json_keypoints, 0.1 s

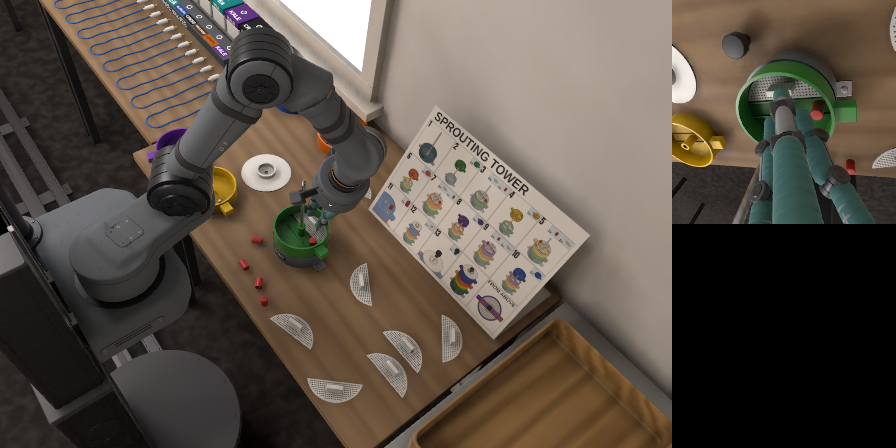R 469 -44 111, 0 33 -94, 51 -81 -28, 21. Base. Camera -21 -618 1092, 41 44 -80, 79 -61 8
{"arm": {"points": [468.5, -83.6, 224.4, 458.1, -27.5, 116.8, 479.3, -61.0, 105.2]}, "base": [0.0, 0.0, 0.000]}

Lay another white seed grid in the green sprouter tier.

{"arm": {"points": [476.2, -98.1, 234.4, 461.1, -51.8, 122.8, 484.4, -84.7, 113.6]}}
